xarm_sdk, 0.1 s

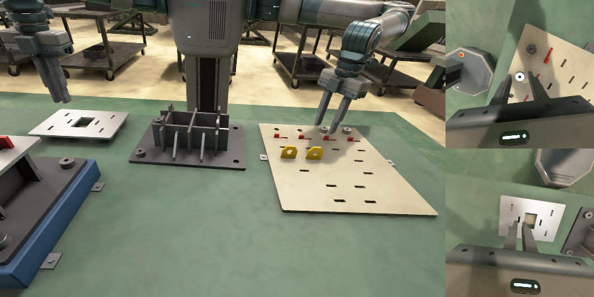R 508 -379 93, 0 0 -100, 1 100 0, 13. L 469 411 23, 0 -1 -100, 87 50 0, 45. Camera 1072 51 358, -80 4 -60, 1 100 6
right.set_servo_cartesian([508.0, -379.2, 92.7, 179.8, 0.0, 179.6])
right.set_gripper_position(83)
left.set_servo_cartesian([469.0, 411.1, 23.4, -179.8, 0.2, 119.8])
left.set_gripper_position(302)

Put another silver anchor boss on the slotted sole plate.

right.set_servo_cartesian([508.0, -379.5, 92.6, 179.8, 0.0, 179.6])
left.set_servo_cartesian([468.5, 411.9, 15.2, -180.0, 0.1, 119.8])
